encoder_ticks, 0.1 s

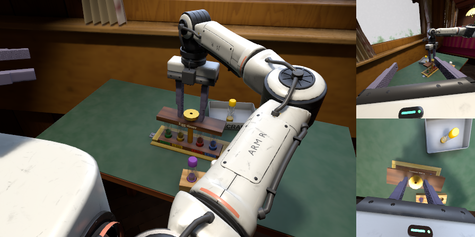R joints 105 31 -96 73 -78 96 51, 552 -198 128, 0 0 -100, -17 -99 0, 55. L joints 22 38 23 139 -92 75 0, 423 177 313, 65 -75 -13, -75 -66 2, 128. Torso joints 259. Base. Camera -40 -273 563, 78 15 -60, 19 -98 0
3241,2399,960,2877,1158,3138,2633,55,2303,2479,2306,3634,996,2901,2044,128,259,0,0,2048

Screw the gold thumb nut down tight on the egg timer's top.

3229,2399,980,2877,1143,3149,2329,55,2303,2479,2306,3634,996,2901,2044,128,259,0,0,2048
